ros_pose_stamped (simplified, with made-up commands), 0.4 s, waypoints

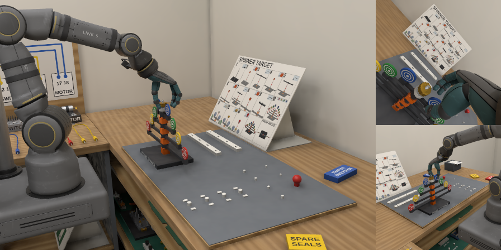R 410 80 191, 1 -1 -100, 100 0 1, 33, tips 13 17 105, 20 62 105, 5 62 105. Base. Camera -5 -1045 487, 38 88 -29, 91 -41 -4
pose: {position: {x: 0.4100, y: 0.0796, z: 0.1914}, orientation: {x: 0.708, y: 0.706, z: 0.000, w: 0.004}}
gripper: {position: 0.0326}
thumb: {thumb_x: 0.0128, thumb_y: 0.0165, thumb_z: 0.1047}
index: {index_x: 0.0201, index_y: 0.0616, index_z: 0.1051}
middle: {middle_x: 0.0054, middle_y: 0.0619, middle_z: 0.1052}
base: {forward: 0.0000, left: 0.0000, turn_left: 0.000}

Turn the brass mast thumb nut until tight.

pose: {position: {x: 0.4240, y: 0.1062, z: 0.1913}, orientation: {x: 0.708, y: 0.706, z: 0.000, w: 0.004}}
gripper: {position: 0.0316}
thumb: {thumb_x: 0.0128, thumb_y: 0.0171, thumb_z: 0.1046}
index: {index_x: 0.0200, index_y: 0.0613, index_z: 0.1052}
middle: {middle_x: 0.0052, middle_y: 0.0620, middle_z: 0.1053}
base: {forward: 0.0002, left: 0.0003, turn_left: -0.001}
